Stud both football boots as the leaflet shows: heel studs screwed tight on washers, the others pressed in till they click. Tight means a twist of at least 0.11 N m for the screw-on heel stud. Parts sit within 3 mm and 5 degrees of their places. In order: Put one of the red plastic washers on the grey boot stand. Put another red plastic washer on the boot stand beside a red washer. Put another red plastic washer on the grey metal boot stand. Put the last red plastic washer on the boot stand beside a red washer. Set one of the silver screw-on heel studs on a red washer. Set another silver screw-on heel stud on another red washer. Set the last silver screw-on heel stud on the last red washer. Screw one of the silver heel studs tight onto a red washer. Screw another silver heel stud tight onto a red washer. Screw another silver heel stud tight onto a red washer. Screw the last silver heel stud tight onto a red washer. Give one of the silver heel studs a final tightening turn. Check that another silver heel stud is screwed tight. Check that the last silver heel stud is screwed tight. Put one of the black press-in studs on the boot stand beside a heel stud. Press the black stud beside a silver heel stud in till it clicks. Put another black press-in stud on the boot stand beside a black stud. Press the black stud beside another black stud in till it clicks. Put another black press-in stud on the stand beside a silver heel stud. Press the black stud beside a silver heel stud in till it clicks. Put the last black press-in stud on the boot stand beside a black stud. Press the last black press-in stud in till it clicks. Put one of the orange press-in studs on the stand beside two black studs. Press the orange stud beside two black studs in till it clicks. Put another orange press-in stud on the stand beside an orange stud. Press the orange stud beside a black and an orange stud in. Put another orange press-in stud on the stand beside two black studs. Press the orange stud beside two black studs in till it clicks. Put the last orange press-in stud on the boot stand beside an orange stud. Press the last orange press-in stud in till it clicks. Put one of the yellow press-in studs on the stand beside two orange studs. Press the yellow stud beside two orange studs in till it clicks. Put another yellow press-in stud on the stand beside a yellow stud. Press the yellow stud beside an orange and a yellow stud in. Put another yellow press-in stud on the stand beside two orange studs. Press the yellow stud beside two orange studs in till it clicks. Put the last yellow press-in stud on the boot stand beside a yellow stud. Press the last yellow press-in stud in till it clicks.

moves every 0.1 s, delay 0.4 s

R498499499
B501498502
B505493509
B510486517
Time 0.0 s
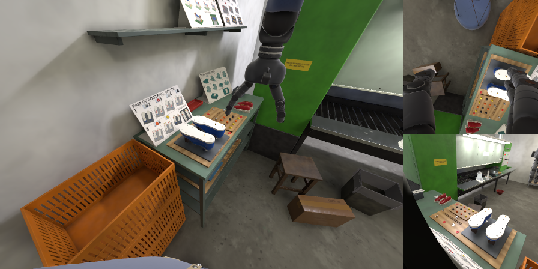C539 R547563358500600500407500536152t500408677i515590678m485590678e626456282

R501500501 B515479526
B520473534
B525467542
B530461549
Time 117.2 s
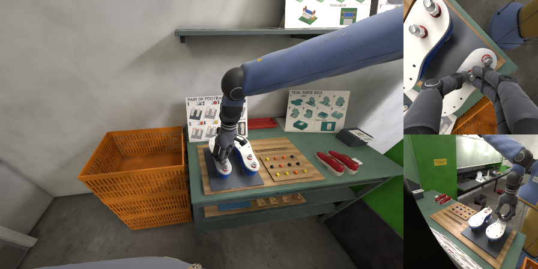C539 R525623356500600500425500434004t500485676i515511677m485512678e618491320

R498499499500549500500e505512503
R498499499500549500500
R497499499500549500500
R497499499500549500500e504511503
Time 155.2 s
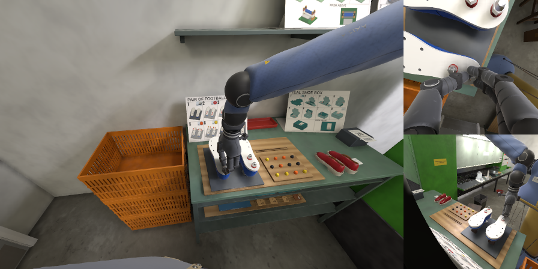C539 R526623344500600500530500405002t500485675i515501674m485517677e618486316

R496499498500547500500e505509502
R496499499500547500500t500511496i500505503m500489496e506510502
R496499499500548500500e506510502
R496499499500548500500e507510502
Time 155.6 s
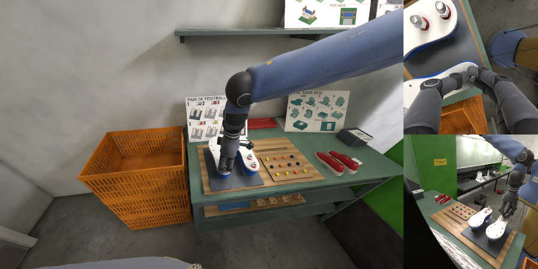C539 R527623344500600500460500408002t500485675i515501674m485516677e620489317

R496499500500548500500e507510502
R496499500501548500500e507510502
R496499500501548500500e507510502
R496499501500548500500e507509502
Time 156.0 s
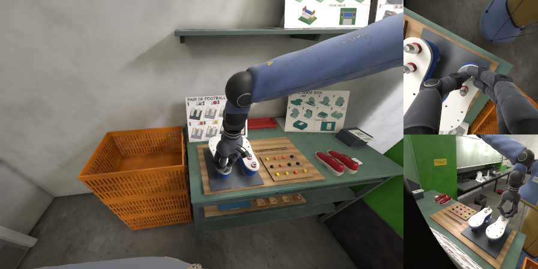C539 R527623344500600500410500457002t500484676i515501675m485516677e622492318

R497499501500547500500e506510502
R497499501501547500500
R497499501501539500500t500512495i500505503m500489496e505508501
R498499502501521500500
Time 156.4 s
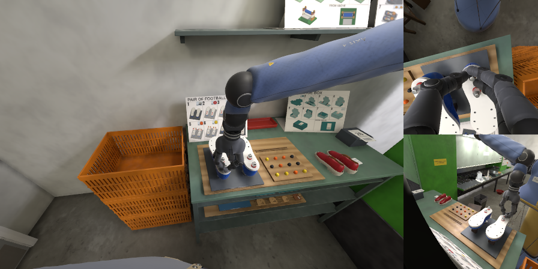C539 R527623343500600500403500526002t500484676i515501675m485516677e623496319

hold
hold
R499498502500499500500t500510496i500505502m500491497
R499497502500495500500t500504499i500502501m500496499
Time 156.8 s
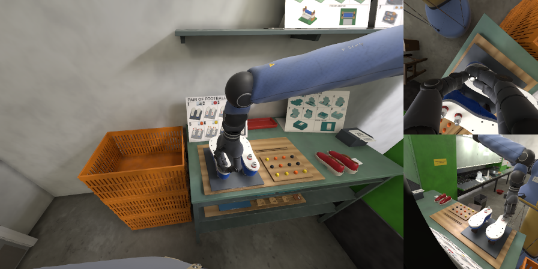C539 R526623343500600499440500580002t500484676i515501675m485516678e625499320

R499494502501479500500t500499500i500501500m500501500
R499491502501462500500t500498500i500502500m500502500e500489494
R499491502500453500500t500497500i500504500m500504500e499487494
R499495501500452500500t500496500i500504500m500505500e498490496
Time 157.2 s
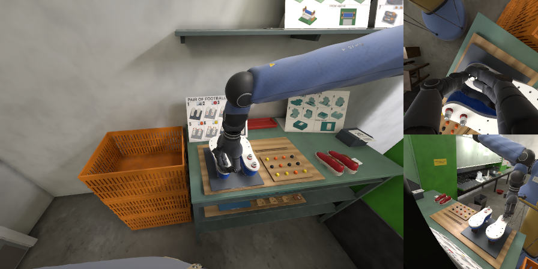C539 R526623343500600499444500583002t500484676i515501676m485516678e625500320

R499498501500452500500i500516501e499493497
R499499501501451500500i500518501m500501500
R499499501501452500500t500499500i500516501e498494497
R499498500500453500500i500506501
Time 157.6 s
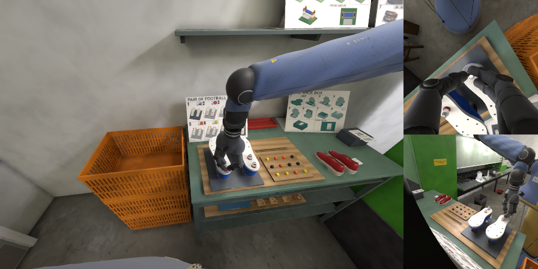C539 R526621343500600500413500549006t500482676i515504676m485518678e625496318

R498498500500453499500e496492498
R498499501500452499500i500498501
R497499501500451500500e496493498
R498499500500451500500
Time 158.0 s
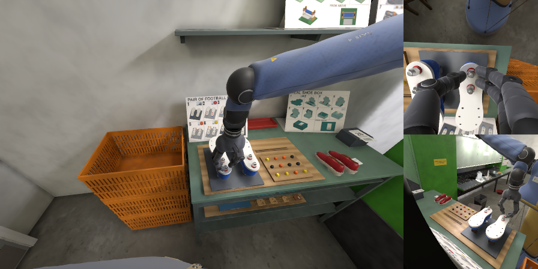C539 R526620344500600500402500480019t500479676i515520677m485521678e623493317

R498499499500451500500e497492497
R498499499500451500500
R497499500500450500500e496492497
R497499499500450500500
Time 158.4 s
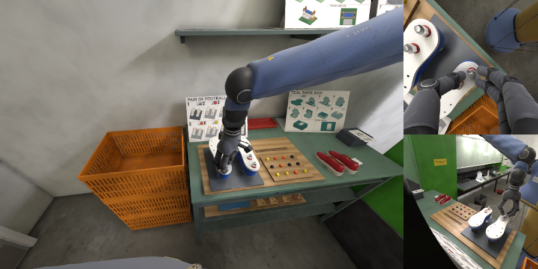C539 R526620344500600500439500421020t500478677i515521678m485521678e621489317

R498499499500451500500e496492497
R498499499500451500500
R498499499500451500500e497492497
R498499498500451500500
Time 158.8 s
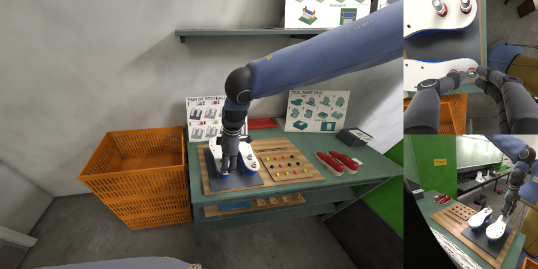C539 R526620344500600500508500400020t500478677i515520678m485521678e619485315

R498498498500451500500e497492496
R498499498500450500500
R498499499500450500500e496492496
R499499499500450500500
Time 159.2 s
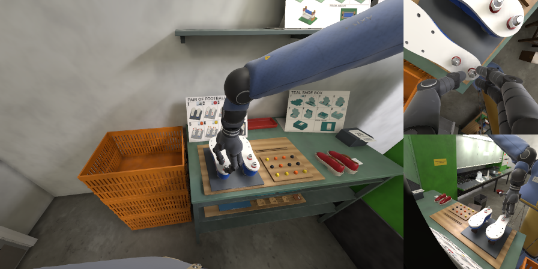C539 R525620344500600500573500431020t500478677i515520678m485521678e616481314

R499498499500451500500e497492496
R499500498500451500500
R499501499500451500500e496493497
R499502499500451500500
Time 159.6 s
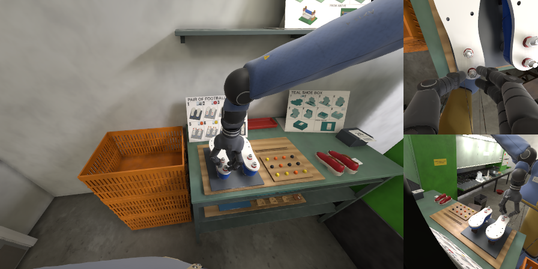C539 R525620344500600500600500498020t500478677i515520678m485521678e613477313

R500503499500450500500e495494498
R500506498500451500500t500501500i500498500m500499500
R499504499500466500500t500505500i500495500m500495500
R499501499500486500500i500495500
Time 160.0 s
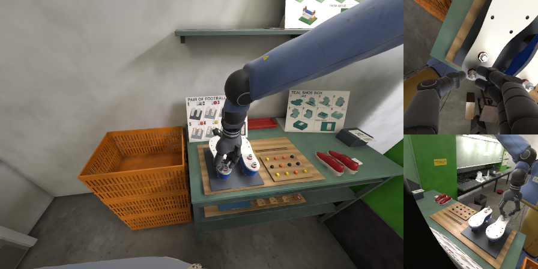C539 R525621343500600500576500566020t500478677i515520678m485520678e611474311

R499499500500502500500t500505500i500495500m500495500
R499499500500513500500t500499500i500494500m500495500
R498499500500527500500i500495500m500495500e503505502
R498499500500539500500i500494500m500501500
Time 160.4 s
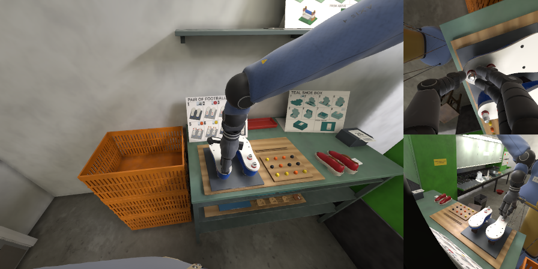C539 R526623343500600500520500598017t500480677i515519678m485519678e609472311

R497499499500546500500t500506498i500498499m500497499
R498499499500548500500t500511496i500495497m500493497e507510504
R498500499500549500500t500515494i500492495m500488495
R498500500500549500500t500512495
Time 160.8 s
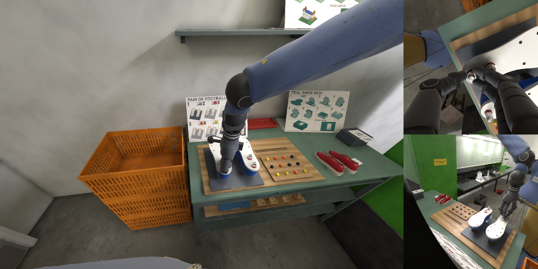C539 R526623343500600500537500593011t500480677i515513678m485515679e609472311

R498499500500548500500t500510496i500493497e507511504
R499499500500548500500
R499499500500548499500e506509504
R499499500500548500500
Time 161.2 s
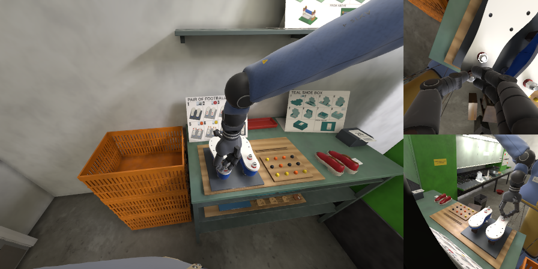C539 R525623343500600500588500547006t500485675i515510677m485516679e612476313

R499499499500548500500e506510503
R499499499500548500500
R498499499500549499500
R498499499500549500500e506510503
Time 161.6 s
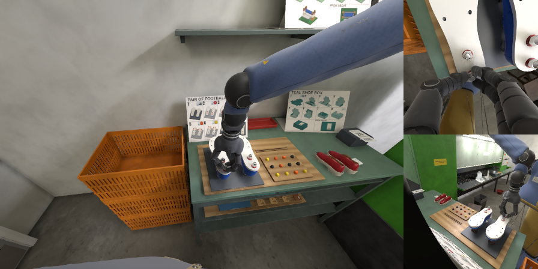C539 R525623344500600500597500477004t500485675i515510677m485515678e614480314

R498499499500548500500
R499498499500548500500
R499499499500548500500e508510502
R498499499500548500500
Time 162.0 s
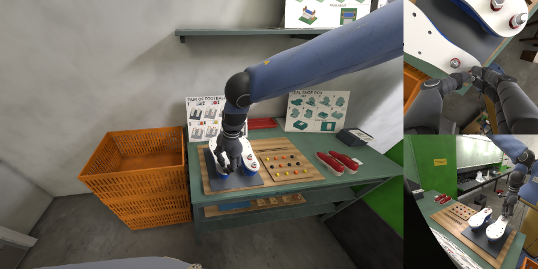C539 R526623344500600500558500419004t500485675i515510677m485514678e617484316

R498498499500548500500
R498499499500548500500e506509502
R498499499500548500500
R498498499500549500500
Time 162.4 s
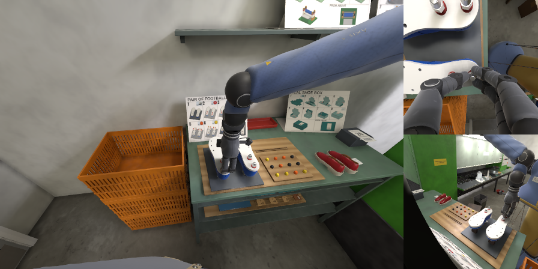C539 R526623344500600500490500400004t500485675i515510677m485514678e620488317

R498499499500549500500e506510502
R498499499500548500500
R498498499500548500500e505508501
R498498500500548500500
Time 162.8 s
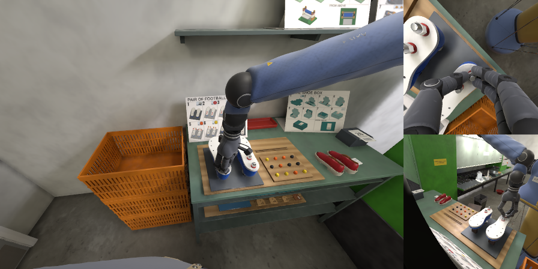C539 R526623344500600500427500431004t500485675i515510677m485514677e621492318

R498498500500548500500
R499498500500549500500e505509501
R499499500500549500500
R498498500500547500500e504507501
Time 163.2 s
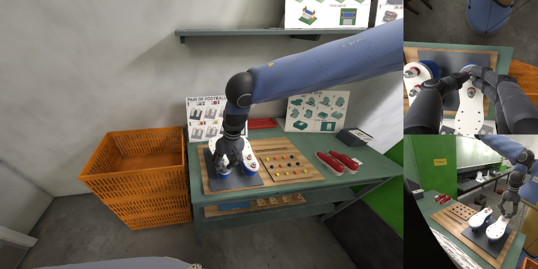C539 R527623343500600500400500497004t500485675i515510677m485514678e623495319

R499498500500532500500
R499499501501513499500
R500498501
R500498501500500500500
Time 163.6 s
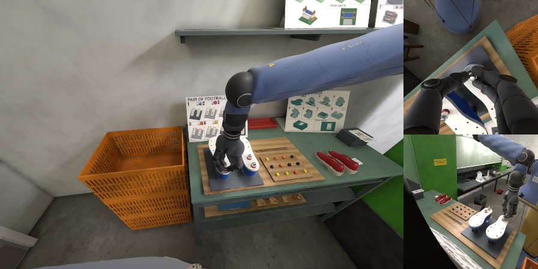C539 R526623343500600500423500563004t500485675i515510677m485514677e625499320

hold
hold
R500497501t500508497i500496498m500494498
R500496501501496499500t500503499i500498499m500498499
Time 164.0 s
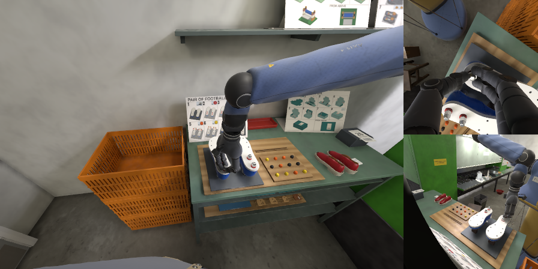C539 R526623343500600500444500583004t500485675i515510677m485514677e625500320

R500493501501479499500t500499500i500501500m500501500
R500490501500462500500t500498500i500502500m500502500e500489494
R500490501500453500500t500497500i500502500m500503500e500487493
R500495500500451500500t500496500i500503500m500504500e499491495
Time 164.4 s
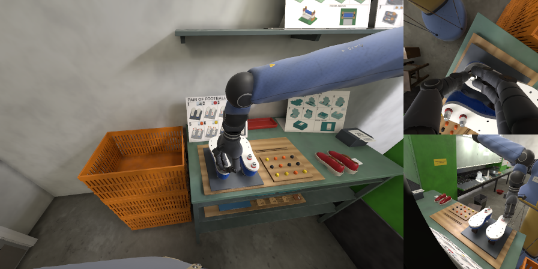C539 R526623343499600499444500583004t500485675i515510677m485514677e626500320

R499498500500452500500i500507500m500504500e498494497
R498499501500453500500t500497500i500507500
R498499501500453500500t500498501e498494498
R498499501500453500500t500498501i500503501
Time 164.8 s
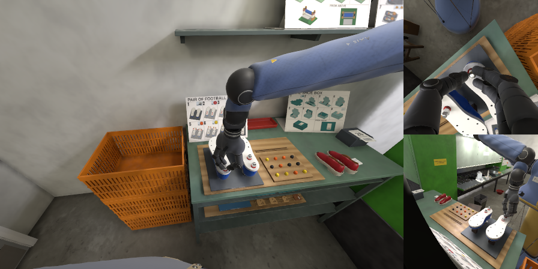C539 R527621343500600500413500549008t500483676i515512677m485516678e625496318

R498498500500452500500
R498499500501452500500m500501500e497492497
R498499500501452500500
R498499500500451500500
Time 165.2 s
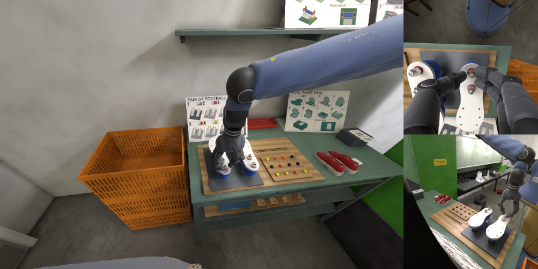C539 R527620344500600499402500481017t500480676i515519677m485519678e623493317

R498499500500450500500e496492497
R498499500500450500500
R497498499500451500500
R498499499500451500500e495494498
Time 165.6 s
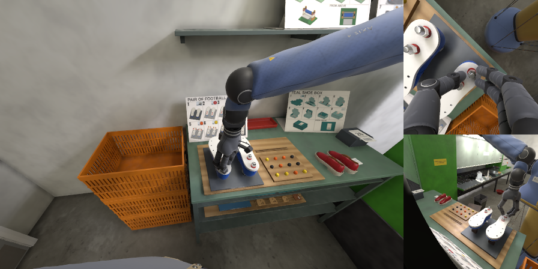C539 R526620344500600500439500421019t500479677i515520678m485520678e621489316

R498499499500451500500
R497499499501450500500e495491497
R498499499501450500500
R498499499500451500500e496492496
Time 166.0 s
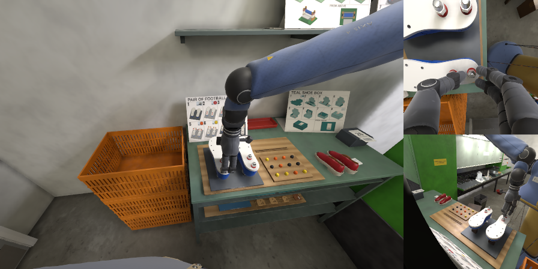C539 R526620344500600500508500400019t500479677i515520678m485520678e619486316

R498499499500451500500
R498498498500451500500
R498499498500451500500e496492497
R499499498500451500500
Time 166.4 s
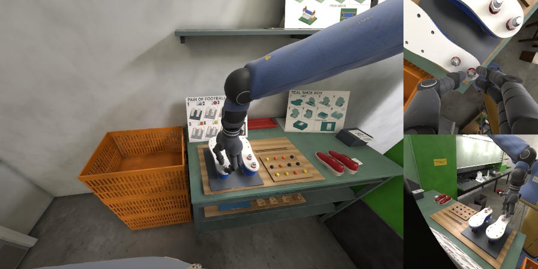C539 R525621344500600500573500432019t500479677i515520678m485520678e616482314

R499499498500450500500
R499499498500450500500e495492496
R499501499500451500500
R499502499500451500500
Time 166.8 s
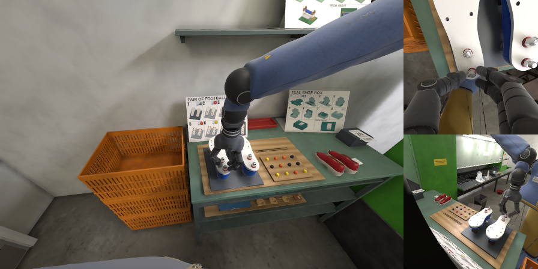C539 R525620344500600500600500498019t500479677i515520678m485520678e614478313

R500504499500450500500e495495499
R500505499500451500500t500502500i500498500m500499500e493494499
R499504499500465500500t500505500i500495500m500496500
Ri500495500
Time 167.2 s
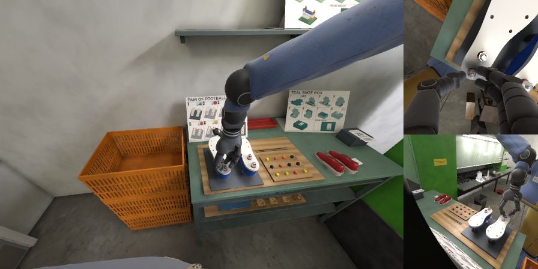C539 R525621343500600500576500565019t500479677i515520678m485520678e611474311

R499499499500503500500t500505500i500495500m500496500
R499499499500513500500t500500499i500494500m500496500
R499499500500526500500t500499500i500495500m500496500
R498499500500539500500t500499500i500499500m500495500e505508503
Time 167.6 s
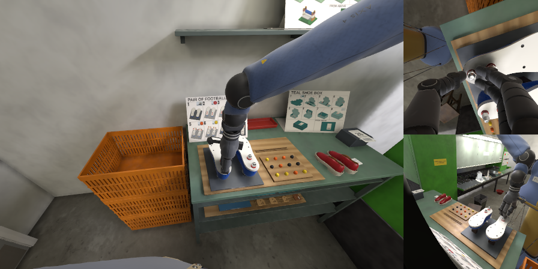C539 R526623343500600500520500598016t500480677i515519678m485520678e609472311

R498499500500547499500m500495500
R498499500500548499500i500499500m500501500
R498499500500548500500t500505498i500495498m500498498e508511504
R499499500500549500500t500510496i500491497m500494497
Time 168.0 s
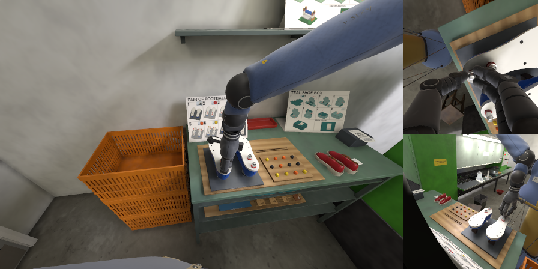C539 R526623343499600500537500593009t500482676i515513679m485515678e610473312

R498500500500549500500t500513495i500489496m500491497
R499500500500548500500m500492497e506510504
R499500500500548499500
R499500500500548499500t500512495
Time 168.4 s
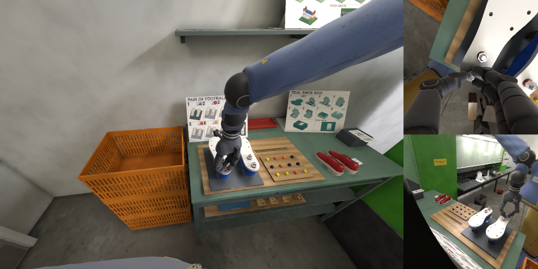C539 R525623343500600500588500547009t500482677i515512678m485513678e612476313

R499500500501548500500e508512503
R499500500501548500500
R499500500500549500500e506510503
R500500500500549500500
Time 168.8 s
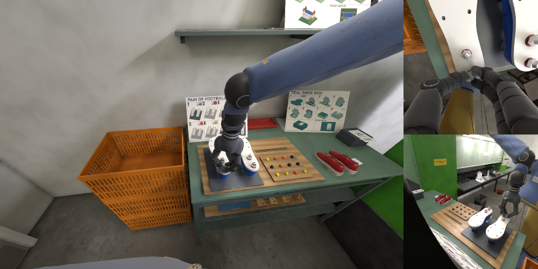C539 R525623344500600500597500477004t500483676i515510678m485511677e614481315

R500500500500548500500
R500500500500548500500e505511503
R500500499500548500500
R500499499500548500500
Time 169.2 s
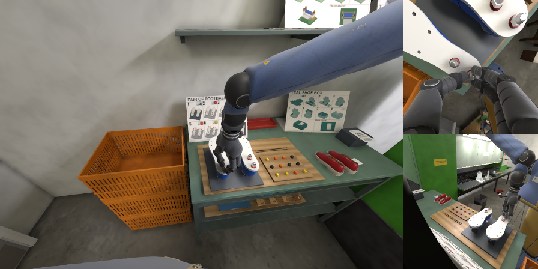C539 R525623344500600500558500419004t500484676i515510678m485511677e617485316

R500499499500548500500e505509502
R499500499500548500500
R499500499500548500500
R500499499500549500500e505510502
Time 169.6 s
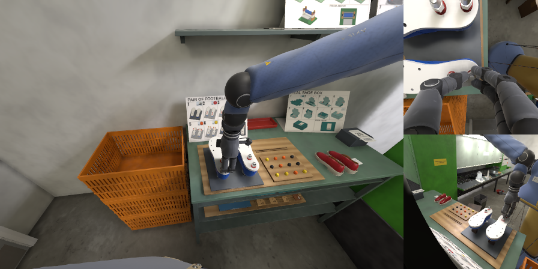C539 R526623344500600500490500400004t500484676i515509678m485512677e620488317

R499499499500549500500
R499500499500548500500e505509502
R499500499500548500500
R499500499500549500500e504509502
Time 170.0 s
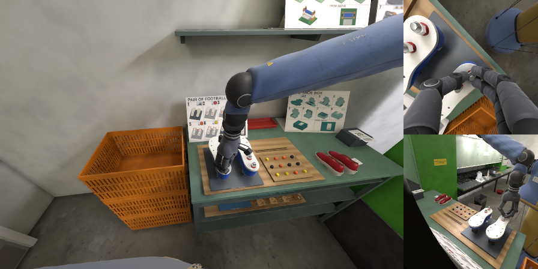C539 R526623344500600500427500431004t500484676i515509678m485512677e622493318

R499499499500548500500
R499499499500548500500
R499500499500548500500e504508501
R499500499500547499500
